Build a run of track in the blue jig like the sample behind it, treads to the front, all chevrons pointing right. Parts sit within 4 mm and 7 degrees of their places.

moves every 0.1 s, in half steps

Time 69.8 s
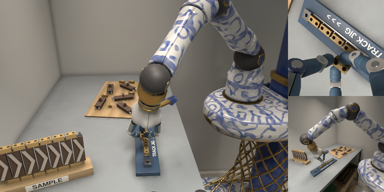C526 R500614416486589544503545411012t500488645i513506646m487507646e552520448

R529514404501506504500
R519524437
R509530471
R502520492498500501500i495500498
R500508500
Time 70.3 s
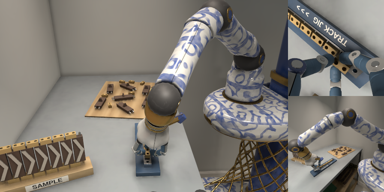C526 R504619404485588545499545411012t500488645i513507646m487507646e553529438

hold
Ri495499498
R500500500
R500508500502500499500
R498516500503500497500
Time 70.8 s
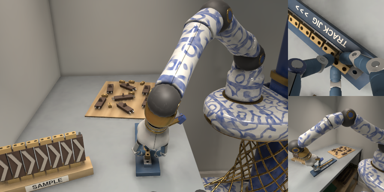C526 R504621405486588545500546411012t500488645i513507646m487507646e553530438

R499514498
R500508500
R502504500
R502502499
R500502500497500493500
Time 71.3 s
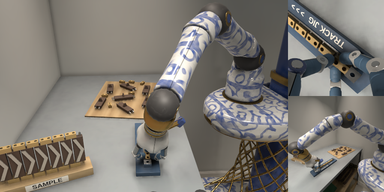C526 R504622404487588546500546411012t500488645i513507646m487506646e552532437

R498502501494500488500
R498500501494500490500
R500500500
hold
hold
